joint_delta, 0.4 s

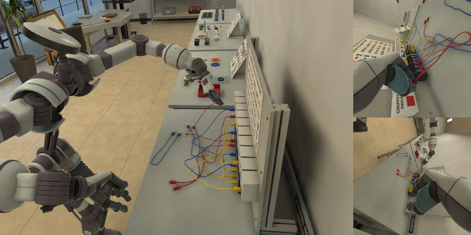R joints 92 107 -71 109 143 -55 -116, 535 -566 1143, 64 4 -76, 1 100 6, 8, tips 21 38 153, 23 79 155, 8 54 93. L joints 123 62 -112 90 -45 33 78, 835 331 1049, 63 -5 -77, 1 100 -6, 1, tips 20 -42 153, 24 -71 155, 9 -56 78. Torso joints 483. Base. Camera 836 -1181 1830, -15 85 -50, 99 14 -6

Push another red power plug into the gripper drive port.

R501501499501501500499501t500500500i500500500m500500500 L454455536411535521448499t503479493i503521492m500500500 B500500500
